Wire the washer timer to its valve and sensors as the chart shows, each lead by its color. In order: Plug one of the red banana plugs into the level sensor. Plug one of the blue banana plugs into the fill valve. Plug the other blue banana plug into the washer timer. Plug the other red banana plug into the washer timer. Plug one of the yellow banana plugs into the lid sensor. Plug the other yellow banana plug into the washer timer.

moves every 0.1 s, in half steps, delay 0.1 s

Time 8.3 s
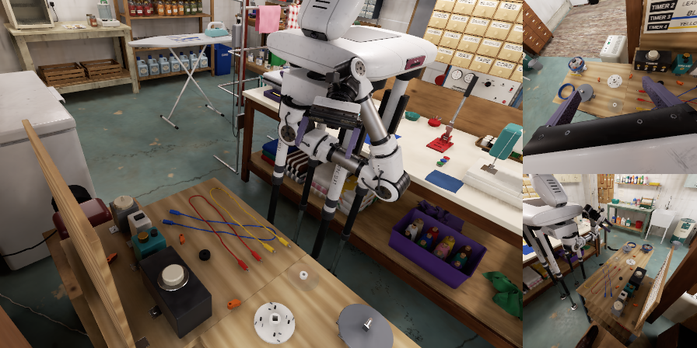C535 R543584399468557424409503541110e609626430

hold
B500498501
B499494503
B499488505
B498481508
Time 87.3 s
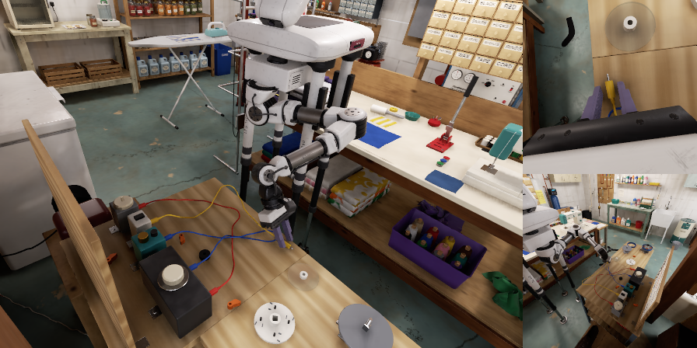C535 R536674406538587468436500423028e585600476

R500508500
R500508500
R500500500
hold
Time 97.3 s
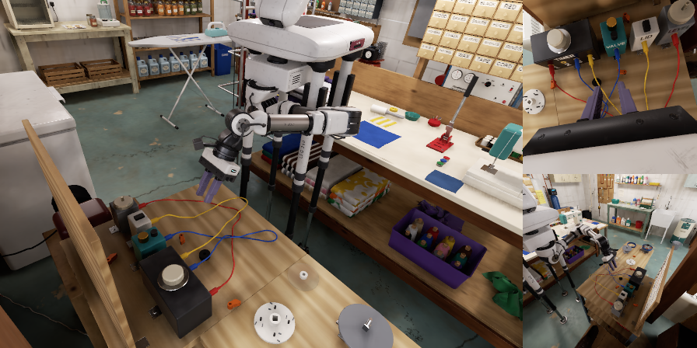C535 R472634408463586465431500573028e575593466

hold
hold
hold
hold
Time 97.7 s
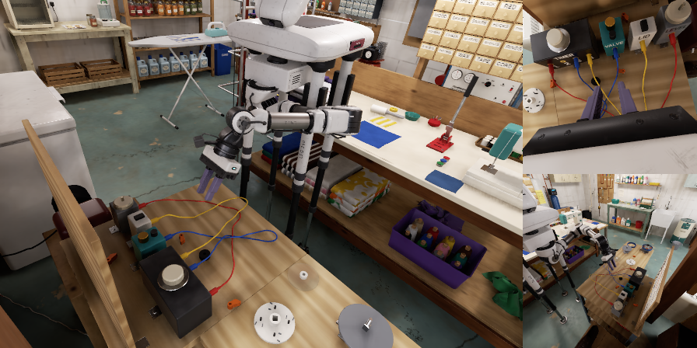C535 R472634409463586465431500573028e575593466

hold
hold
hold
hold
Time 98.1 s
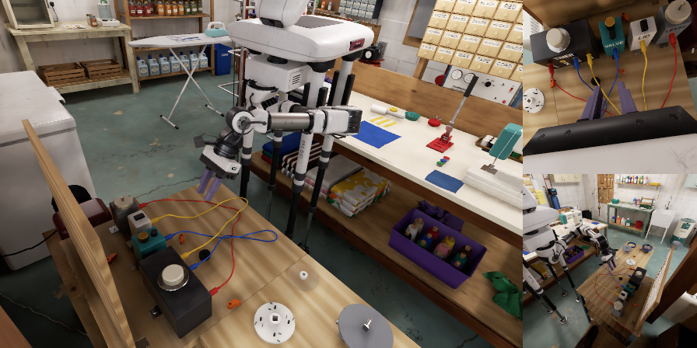C535 R472634409463586465431500573028e575593466

hold
hold
hold
hold
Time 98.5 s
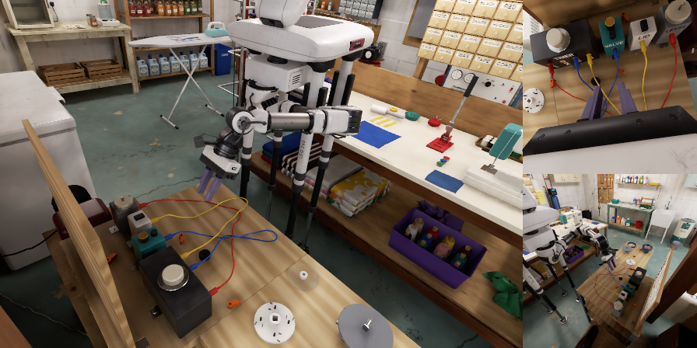C535 R472634409463586465431500573028e575593466

done
